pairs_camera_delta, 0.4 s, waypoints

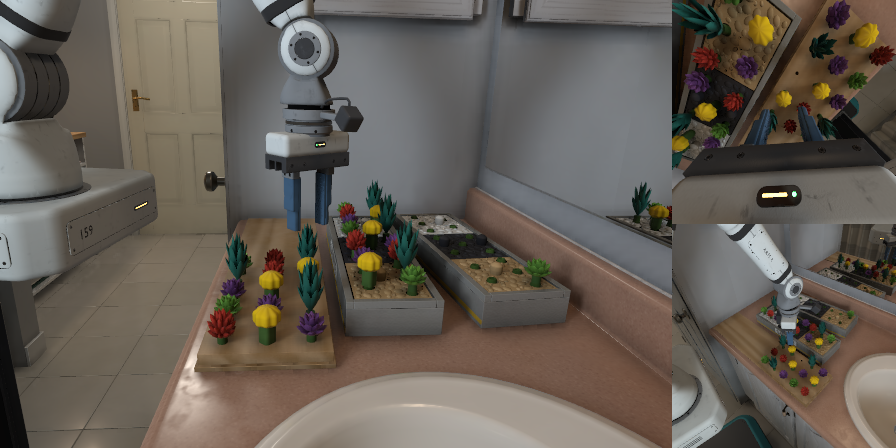R -40 -8 656, -2 96 28, -74 17 -65, 40. Base. Camera 302, 2 -96 -28

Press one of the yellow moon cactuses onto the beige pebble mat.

position x=+0 y=+70 z=+21 | base forward=+0 left=+0 turn_left=+0.0
